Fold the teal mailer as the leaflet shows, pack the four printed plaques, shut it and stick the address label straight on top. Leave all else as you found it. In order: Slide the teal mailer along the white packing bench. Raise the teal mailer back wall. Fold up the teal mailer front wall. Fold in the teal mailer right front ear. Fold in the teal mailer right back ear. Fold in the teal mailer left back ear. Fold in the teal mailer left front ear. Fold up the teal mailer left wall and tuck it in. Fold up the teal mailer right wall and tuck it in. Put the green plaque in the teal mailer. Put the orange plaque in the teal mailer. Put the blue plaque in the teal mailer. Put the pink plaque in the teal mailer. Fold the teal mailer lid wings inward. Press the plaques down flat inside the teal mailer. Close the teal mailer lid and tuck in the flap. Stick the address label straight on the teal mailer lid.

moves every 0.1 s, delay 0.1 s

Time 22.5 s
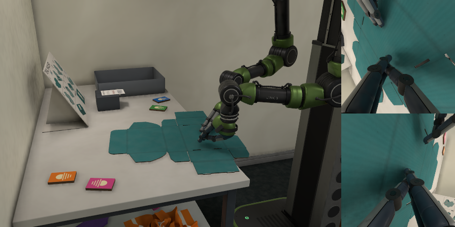C523 R538646550440568458444427461000t500523642i512521658m488522658e630578616 L534642515453578541560562449000t500475640i512478657m488477657e635582495

Rt500510493i500469489m500471489 L500515500t500492495i500508498
Rt500509494i500469488m500473490 L501510500500499500500i500507499m500508498
R503509500503498497500t500508494i500468488m500471490 L503509498500497499500i500509500m500510498
R503509499503496497500i500471490m500489497 L506508497499495498500i500512500m500513497
R503509498503493497500i500471494m500495498 L509508496499493498500t500493495i500514499m500518496
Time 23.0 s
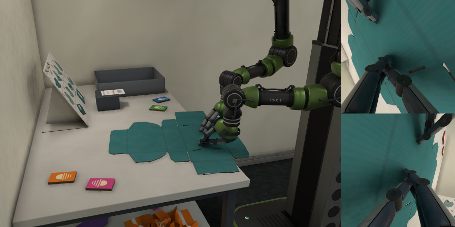C523 R537646550440568457445427461000t500525641i512519656m488519656e629578616 L535645515449577538562563453000t500473640i512475657m488474657e637582495

R504509496502491497500t500508495i500472495m500496499 L511507495499492498500t500493495i500517497m500517497
R503508493502489497500i500469490m500495500 L514507493499491498500i500517497m500523495
R502508491502489497500i500470493 L516507492499490498500t500494496i500521495m500521497
R501508492502490498500t500507495i500471493 L516507493499491497500i500525494m500527495
R501509493502492498500t500506496i500473494m500495500 L514507494500493497500t500495497i500526493m500525495
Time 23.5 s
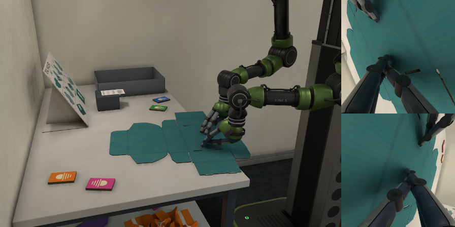C523 R538646549447568450450427454000t500525641i512522657m488522656e629579615 L538645513444577531567564461000t500473640i512474657m488474657e643582494

Ri500473490 L510507496500496497500i500527494m500527494
Rt500507495i500472490m500493500 L507508497t500495497i500531492m500528493
Rt500506495m500494501 L505508498499499497500i500529494m500530492
R502508498503499498500t500506496i500472491m500495500 Li500531493m500531491
Rt500507495i500473492 Li500534492m500533490
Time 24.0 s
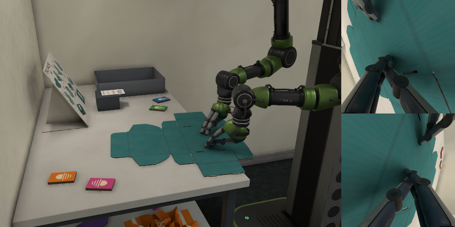C523 R538646547449568447452427451000t500526641i512520656m488524658e628579614 L540645512442577528569564465000t500473640i512476657m488476657e645582494

Ri500475493m500495500 Lm500535489
R503508496i500475496m500494499 L506509495i500534490m500532491
R505508491i500476497m500495499 L508509490i500534490m500534490
R506508484502498498500i500477496m500493499 L510509484499499496500i500535489m500530494
R507508477i500479496m500492498 L512509478i500534489m500532492
